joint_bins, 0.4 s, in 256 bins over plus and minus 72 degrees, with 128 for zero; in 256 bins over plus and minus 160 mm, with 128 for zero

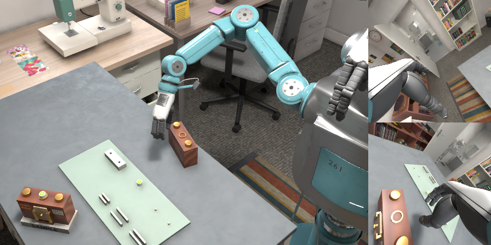R joints 61 123 -68 107 134 -40 -45, 342 -557 124, 1 0 -100, 97 26 1, 38, tips 14 20 124, 24 73 125, 6 73 125. L joints 164 -18 -53 11 62 -114 29, 437 7 614, 11 0 -99, -99 0 -11, 96, tips 15 12 123, 21 -106 124, 4 -106 125. Torso joints 225. Base. Camera 1042 165 1048, -56 -50 -66, -67 75 -1

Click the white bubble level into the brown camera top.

108 102 151 115 105 130 152 102 128 128 128 128 128 128 128 128 128 128 128 128 128 128 128 128 255 128 128 128 128 128 128 128 128 128 128 128 128 128
